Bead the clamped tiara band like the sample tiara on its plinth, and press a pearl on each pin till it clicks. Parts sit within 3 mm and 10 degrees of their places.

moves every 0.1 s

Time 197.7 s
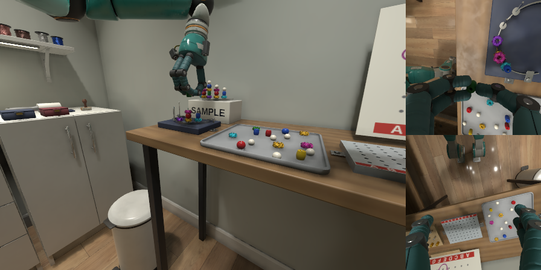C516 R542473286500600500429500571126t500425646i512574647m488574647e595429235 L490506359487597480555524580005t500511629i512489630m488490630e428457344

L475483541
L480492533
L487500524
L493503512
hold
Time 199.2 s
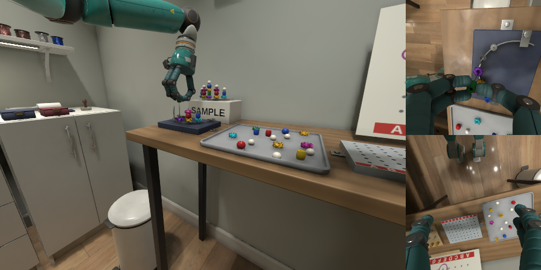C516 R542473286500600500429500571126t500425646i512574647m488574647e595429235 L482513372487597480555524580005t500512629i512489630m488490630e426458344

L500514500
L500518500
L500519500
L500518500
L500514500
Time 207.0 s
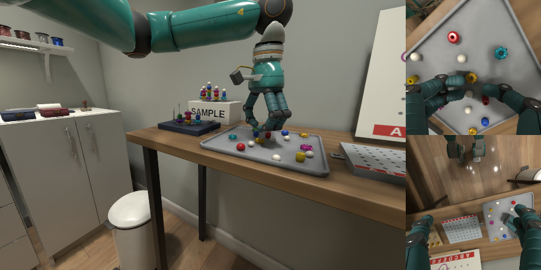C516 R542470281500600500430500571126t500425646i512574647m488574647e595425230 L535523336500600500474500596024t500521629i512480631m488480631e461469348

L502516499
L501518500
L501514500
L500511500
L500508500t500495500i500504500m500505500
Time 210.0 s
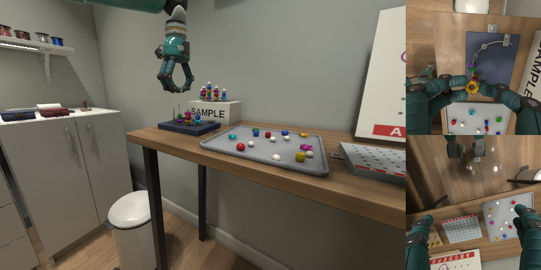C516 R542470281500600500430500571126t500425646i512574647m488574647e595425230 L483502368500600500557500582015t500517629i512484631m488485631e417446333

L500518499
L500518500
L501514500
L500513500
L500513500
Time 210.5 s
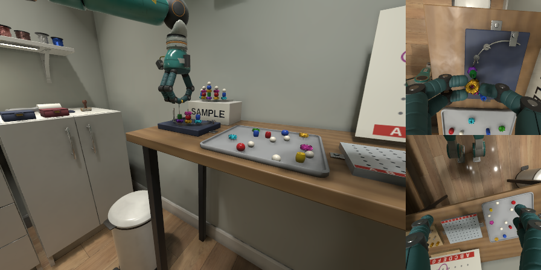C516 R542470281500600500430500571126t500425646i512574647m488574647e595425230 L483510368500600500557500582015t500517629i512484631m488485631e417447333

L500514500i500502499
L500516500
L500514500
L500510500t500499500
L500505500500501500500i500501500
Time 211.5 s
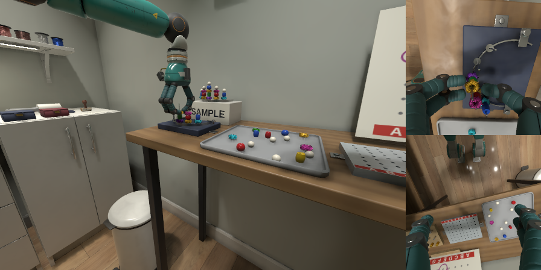C516 R542470281500600500430500571126t500425646i512574647m488574647e595425230 L483518368500600500558500582021t500520630i512482631m488482631e417448334

hold
hold
hold
L500487500
L503475499500499500500t500498500i500501500m500501500
L520476496500493500500t500496499i500503499m500502499
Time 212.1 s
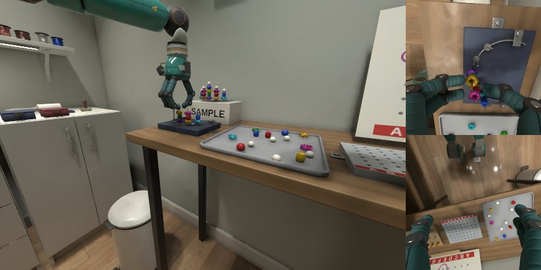C516 R542470281500600500430500571126t500425646i512574647m488574647e595425230 L484513368500600500557500582024t500521630i512480631m488480631e417447333

L539484492500486500500t500499500i500501500m500501500
L552495489500482500500t500498499i500502499m500502499e538522524
L557502488500481500500t500500501i500500499m500501500e544521523
L558505487500481500500i500499500e550522521
L557507487500481499500t500501500i500499500e550519516
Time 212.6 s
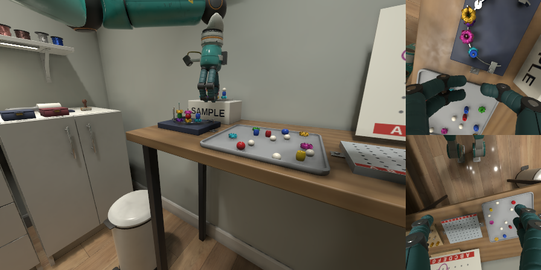C516 R542473286500600500429500571126t500425646i512574647m488574647e595429235 L509513366500600500528500596020t500519630i512482630m488482630e437462349

L557509488500482499500e553518512
L558510488500482500500e553514507
L557512488500481500500
L556511488500481499500
L552514488500482499500
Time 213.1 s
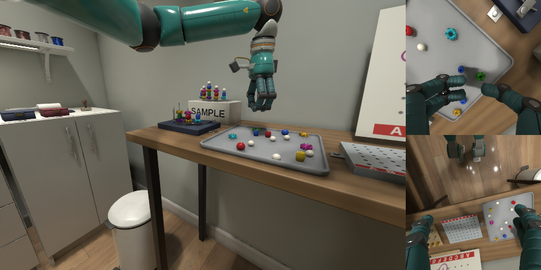C516 R542469281500600500430500571126t500425646i512574647m488574647e595425230 L539514356500600500497500600021t500519629i512482630m488482630e468466348

L548514490500484499500
L537514493500486499500
L524514495501489500500
L512508497
L503502499500499499500
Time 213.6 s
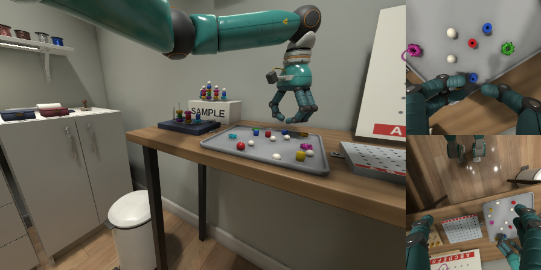C516 R542469281500600500430500571126t500425646i512574647m488574647e595425230 L560522351499600500471500596021t500519629i512482630m488482630e486470344

hold
hold
L500508501
L500516502
L500517501
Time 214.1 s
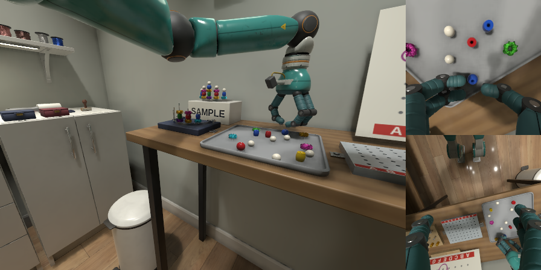C516 R542469281500600500430500571126t500425646i512574647m488574647e595425230 L560525352500600500471500596021t500519629i512482630m488482630e485472344

L500514501
L500511500
L500507500t500496500i500504500m500504500
L500504500t500495500i500505500m500505500
hold
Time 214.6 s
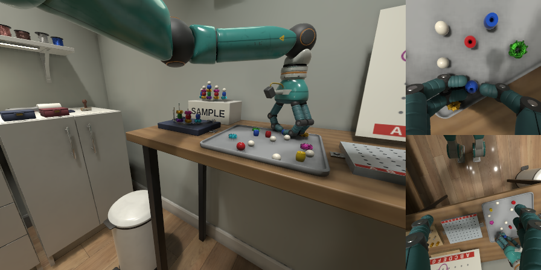C516 R542469281500600500430500571126t500425646i512574647m488574647e595425230 L560530352500600500471500596015t500517629i512484630m488485630e485474344

Lt500497500i500505500m500505500
Lt500497500i500505500m500505500
Lt500502500i500499500m500505500
Lt500500499i500500499m500500499
Lt500499499i500501499m500499499
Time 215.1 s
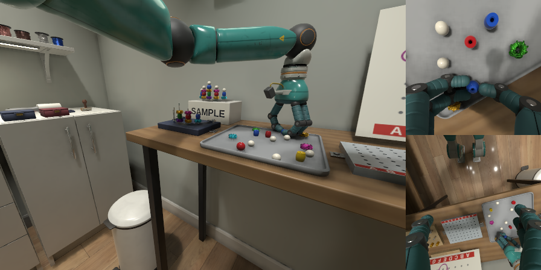C516 R542469281500600500430500571126t500425646i512574647m488574647e595425230 L560530352500600500471500596011t500516629i512487630m488490631e485474344

L499499500t500497499i500502499m500500499
L498492500500501500500
L493483501500503500500i500502500
L479477505500508500500m500502500
L465476508500513500500
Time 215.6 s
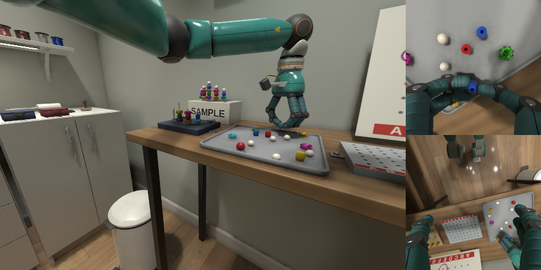C516 R542469281500600500430500571126t500425646i512574647m488574647e595425230 L555524353500600500477500597009t500515629i512488631m488489630e480471346

L454476510500516500500i500502499
L447476510500517501500
L445477511500518501500
L445479512500518500500
L444481512500518500500
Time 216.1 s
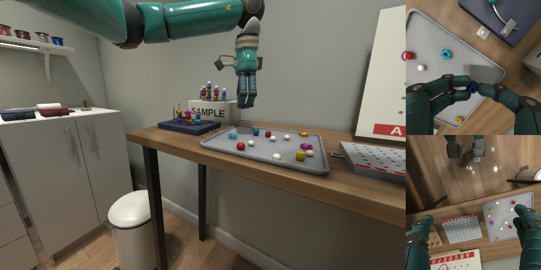C516 R542469281500600500430500571126t500425646i512574647m488574647e595425230 L527511359501600501510499600009t500515629i512488630m488489630e453463348

L443481512500518501500
L443482512499518501500
L444484512499518501500
L446486511500518501500
L450489510500517500500
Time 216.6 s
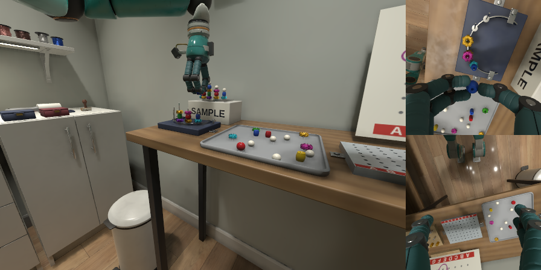C516 R542469281500600500430500571126t500425646i512574647m488574647e595425230 L496502365500600500543500590009t500515629i512488630m488489630e426451339

L461495508500514500500
L472500506500511501500
L486502503500507501500
L496501502
hold
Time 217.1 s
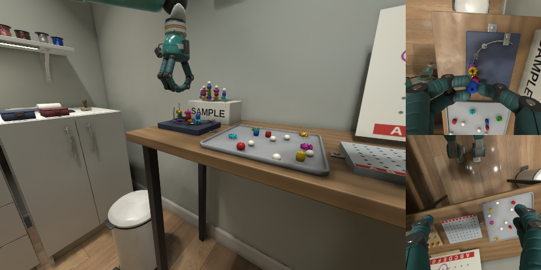C516 R542469281500600500430500571126t500425646i512574647m488574647e595425230 L483501368500600500558500582009t500515629i512488630m488489630e417445332

hold
L500507500
L500515500
L500516500
L500514500
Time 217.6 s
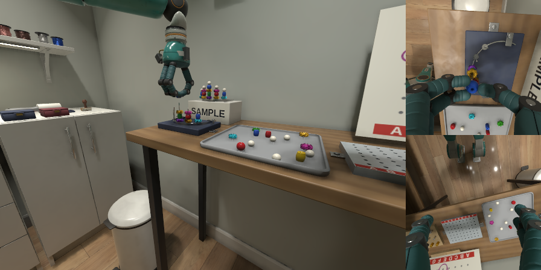C516 R542469281500600500430500571126t500425646i512574647m488574647e595425230 L483506368500600500558500582009t500515629i512488630m488489630e417446333

L500511499
L500510499
L500510500
L500511501
L500510501
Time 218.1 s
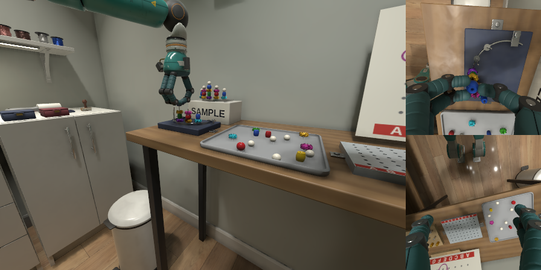C516 R542469281500600500430500571126t500425646i512574647m488574647e595425230 L483511368500600500558500582009t500515629i512488630m488489630e417446333

L500508500t500499500
Li500501500m500501500
Lt500501500i500499500m500499500
Lt500502500i500498500m500498500
Lt500504500i500496500m500496500
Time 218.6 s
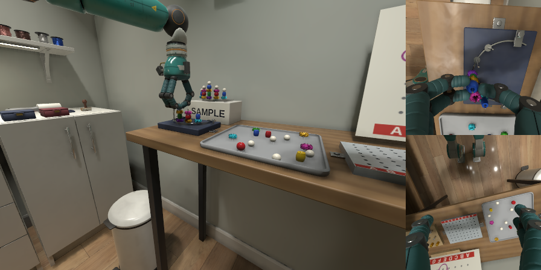C516 R542469281500600500430500571126t500425646i512574647m488574647e595425230 L483514368500600500558500582010t500515629i512487631m488489631e417447333

Lt500504500i500495500m500495500
Lt500502500m500495500
hold
hold
Lm500499500
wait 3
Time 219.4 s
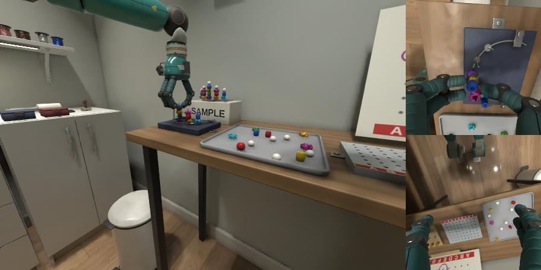C516 R542469281500600500430500571126t500425646i512574647m488574647e595425230 L483514368500600500558500582020t500519629i512482631m488482631e417447333

L502490499500501500500
L506480496500502500500t500502500i500498500m500498500
L519482488500506500500
L534490479500510500500
L541501475500512500500e526515518
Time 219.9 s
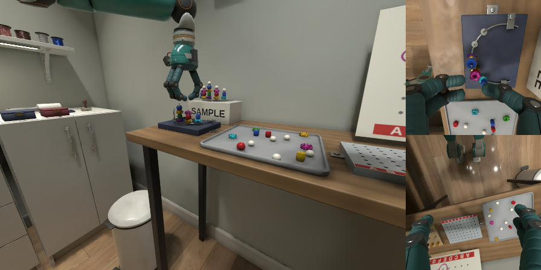C516 R542469281500600500430500571126t500425646i512574647m488574647e595425230 L491507363500600500565500576023t500521629i512480631m488481631e421449336

L542509474500512500500
L542515474500512500500
L541519475500512500500
L538520477500511500500
L533521479500510500500
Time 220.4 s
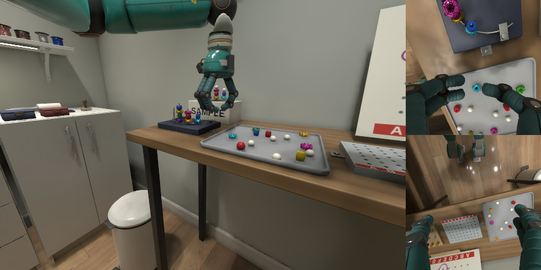C516 R542469282500600500430500571126t500425646i512574647m488574647e595425230 L514515349500600500580500560023t500521629i512480631m488480631e439460345

L524520484500509500500
L515517490500507500500
L507510495
L502504499
hold
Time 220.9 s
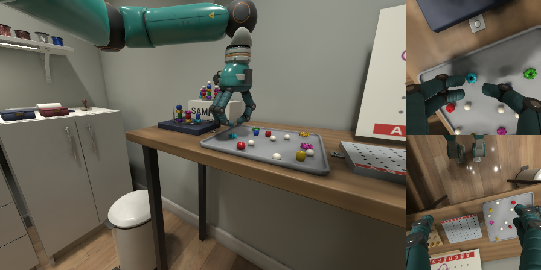C516 R542469281500600500430500571126t500425646i512574647m488574647e595425230 L521522344500600500586500552023t500521629i512480631m488480631e446465347

hold
L499508499
L499516498
L500517498
L500514499
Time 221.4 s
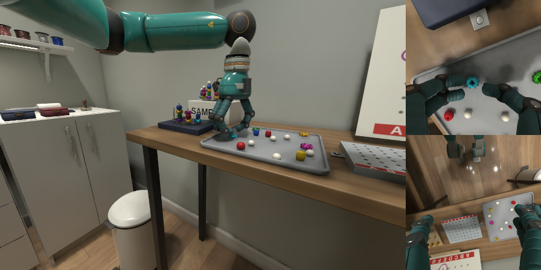C516 R542469281500600500430500571126t500425646i512574647m488574647e595425230 L521527343500600500586500552023t500521629i512480631m488480631e446468347

L500510500
L501507500t500495500i500504500m500504500
Lt500494500i500505500m500505500
L500501500i500505500m500505500
Lt500501500i500501500m500502500
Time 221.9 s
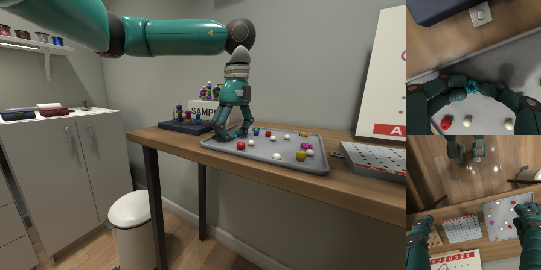C516 R542469281500600500430500571126t500425646i512574647m488574647e595425230 L521530343500600500586500552016t500517630i512483631m488484631e446469347

Lt500500499i500501499m500501499
hold
L500500501t500498499
L498493501500501500500i500501500e498492500
L496483503500502499500
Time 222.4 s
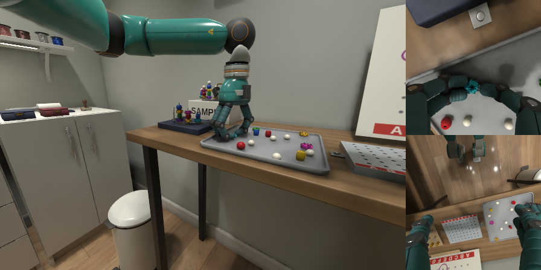C516 R542473286500600500429500571126t500425646i512574647m488574647e595429235 L520534348500600500585500552016t500517629i512484630m488484630e445471351

L489473509500505499500i500502500m500501500
L480467516500508500500
L471468524500509500500m500501500
L464472530500510500500t500496501i500504501m500504501
L460477533500511501500i500504501
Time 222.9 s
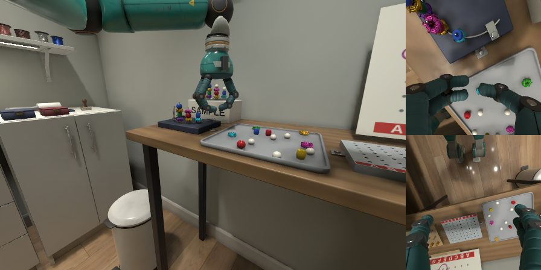C516 R542472286500600500429500571126t500425646i512574647m488574647e595429235 L507517358501600500592499539012t500515629i512486630m488486630e432461347

L458481534500512501500t500496500i500505500m500505500
L457485535500512500500t500496500i500506500m500505500
L462489531500511500500t500496500i500505500m500505500
L480495517t500496500i500505500m500505500
Lt500496500m500504500
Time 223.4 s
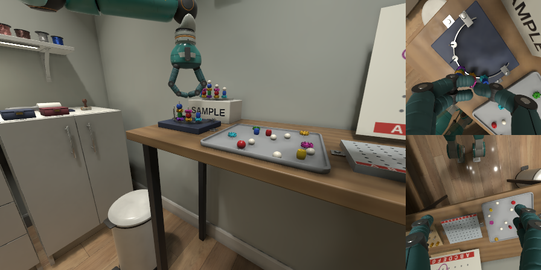C516 R542472286500600500429500571126t500425646i512574647m488574647e595429235 L488510374501600499598499522000t500509630i512493631m488492631e421453340

Lt500500499i500501499m500501499
L501500499t500500499i500501499m500501499
L508502493500497500500t500503500i500497500m500497500
L518506485500495500500t500509501i500490501m500490501
L528510477500493500500t500513501i500485500m500486500
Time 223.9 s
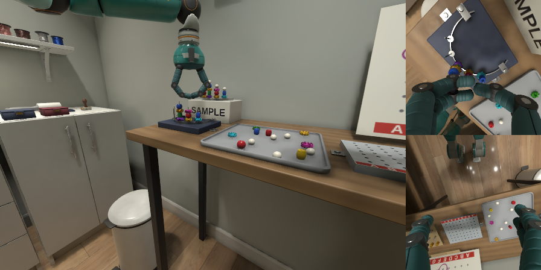C516 R542472286500600500429500571126t500425646i512574647m488574647e595429235 L492511371500600499597500525002t500511629i512492631m488492631e423455342

L535512470500492500500m500488500
L539514467500491500500
L539516467500491500500
L537517469500491500500
L533518472500492500500
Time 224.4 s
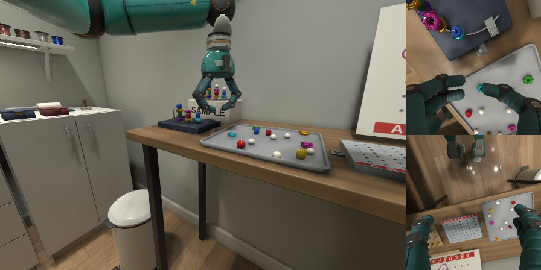C516 R542472286500600500429500571126t500425646i512574647m488574647e595429235 L512519354500600500591500540024t500521630i512480630m488480631e437465349

L525518479500494500500e525513507
L516516487500495500500e516507504
L507509494
L502502498
hold
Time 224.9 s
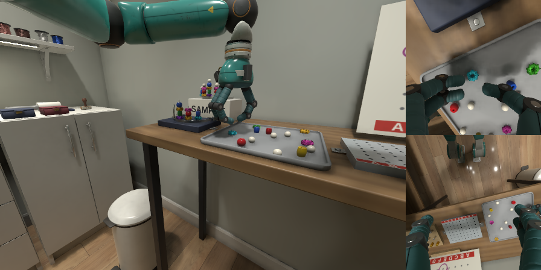C516 R542471286500600500429500571126t500425646i512574647m488574647e595428235 L520524347500600500588500547024t500521630i512480630m488480631e445468351

hold
L499508502500496500500
L499516503500493500500
L499518502500495500500
L500515501
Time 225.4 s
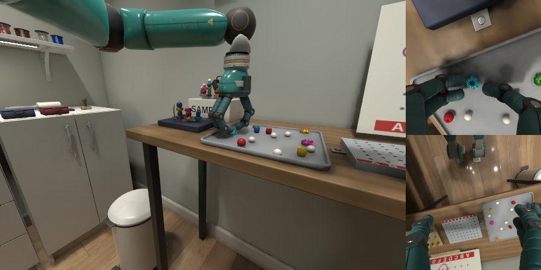C516 R542471286500600500429500571126t500425646i512574647m488574647e595428235 L519530348500600500585500553024t500521630i512480630m488480631e445470351

L500511500
L500507500t500494500i500504500m500504500
L500503500t500493500i500505500m500505500
Lm500505500
Lt500499500i500505500m500505500
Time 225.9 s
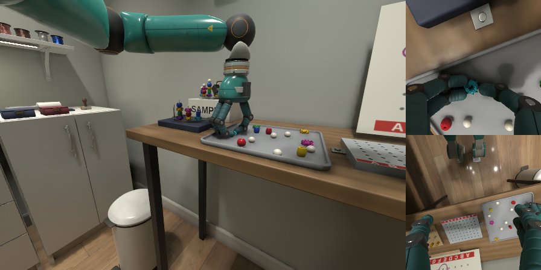C516 R542471286500600500429500571126t500425646i512574647m488574647e595428235 L520532348500600500585500553015t500516630i512484631m488484631e445471351

Lt500501499i500501500m500501500
Li500501499m500500499
L500500501t500499498i500500499
L499493501t500497499i500501500m500501500
L496483503500502500500
L489474509500505500500t500498500
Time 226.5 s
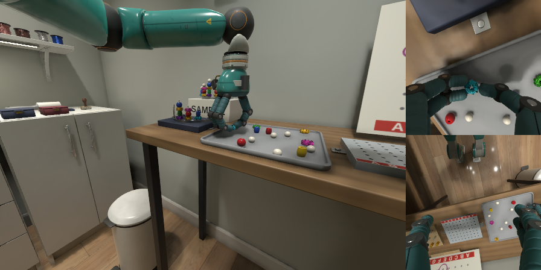C516 R542471286500600500429500571126t500425646i512574647m488574647e595428235 L518528349500600500586500551015t500516629i512484631m488484631e444469351

L481468516500507500500i500502499
L471468524500509500500
L464472529500511500500
L460477532500512500500
L458481534500512500500
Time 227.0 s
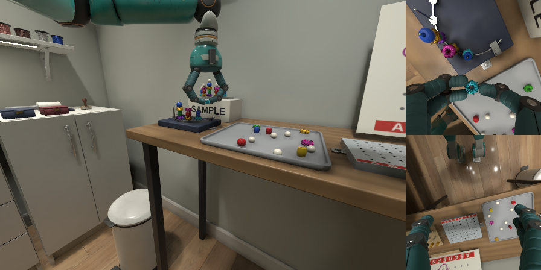C516 R542471286500600500429500571126t500425646i512574647m488574647e595428235 L500512364501600500594500534015t500516629i512484631m488484631e429459346

L458485535500512500500
L458488535500513501500
L459492534500513501500
L462497531500512500500
L471503524501510500500
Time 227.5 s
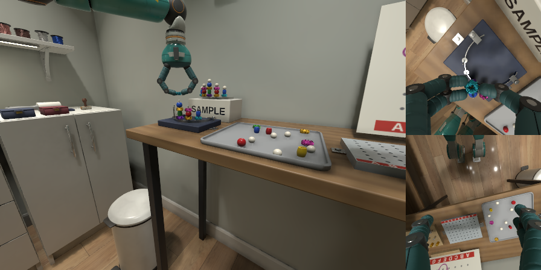C516 R542471286500600500429500571126t500425646i512574647m488574647e595428235 L478508382501600499599499511015t500516629i512484631m488484631e418451338

L480506517501507501500
L490505509501504501500
hold
hold
hold
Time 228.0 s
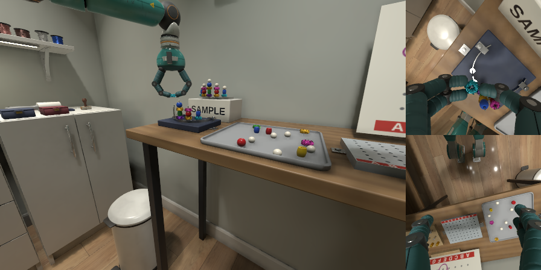C516 R542471286500600500429500571126t500425646i512574647m488574647e595428235 L475510385500600500600500506015t500516629i512484631m488484631e417451337

L501508500
L501515500
L500516500
L500514500
L500512500
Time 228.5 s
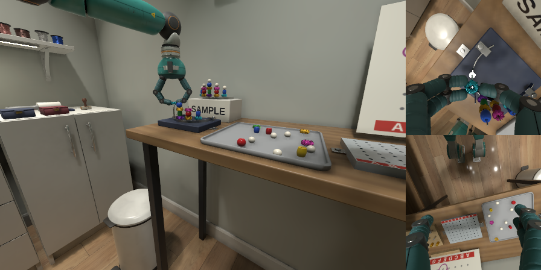C516 R542471286500600500429500571126t500425646i512574647m488574647e595428235 L475516385500600500600500506015t500516629i512484631m488484631e417452338

L500510500
L500511500
L500512500
L501513500
L501514500
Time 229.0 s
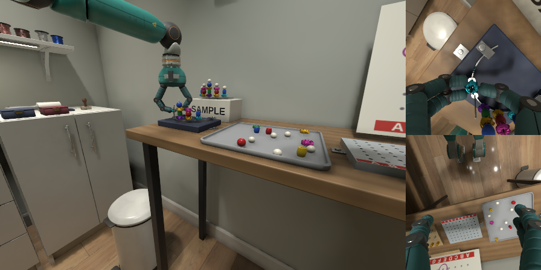C516 R542471286500600500429500571126t500425646i512574647m488574647e595428235 L475523385500600500600500506015t500516629i512484631m488484631e417453338

L500512500
L500507500t500499500m500501499
L500503500t500499500i500501500
Lt500501500i500499500m500499500
Lt500502500i500498500m500497500
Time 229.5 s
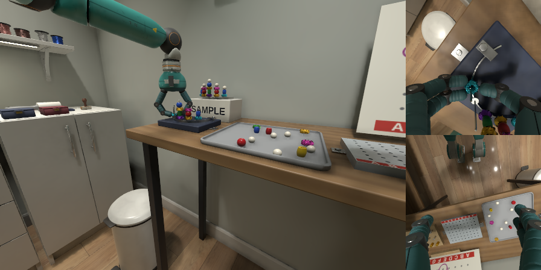C516 R542471286500600500429500571126t500425646i512574647m488574647e595428235 L475526385500600500600500506016t500517630i512484631m488484630e418454339

Lt500504500i500496500m500496500
hold
hold
hold
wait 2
L500488500
